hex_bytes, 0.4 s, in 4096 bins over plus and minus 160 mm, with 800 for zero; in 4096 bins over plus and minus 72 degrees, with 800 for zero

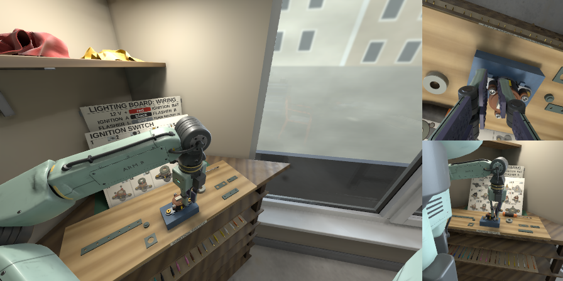R -75 381 321, -13 98 11, -62 1 -79, 12. Base. Camera 485, 0 47 88, 100 0 0

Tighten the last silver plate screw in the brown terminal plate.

7EC7A480873D8013BAE56800800800
